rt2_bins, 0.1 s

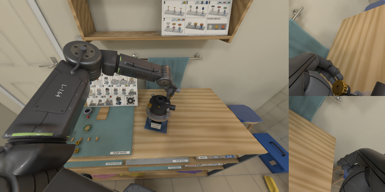R 419 -385 382, 0 0 -100, 100 0 0, 81, tips 13 -10 103, 18 89 104, 3 90 105, -11 90 102, -24 88 86. L 591 13 222, -2 0 -100, -93 36 2, 25, tips 12 -21 105, 20 -58 105, 5 -58 105, -8 -33 55, -18 -34 49. Base. Head 18 42. Camera 133 24 615, 71 23 -67, 31 -95 0

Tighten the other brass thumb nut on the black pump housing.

0 128 128 128 128 128 128 0 128 128 128 128 128 128 128 128 128 128 128 128 128 128 128 128 128 128 128 127 157 177 128 128 128 128 128 128 128 128 128 128 128 128 128 128 128 128 128 128 128 128
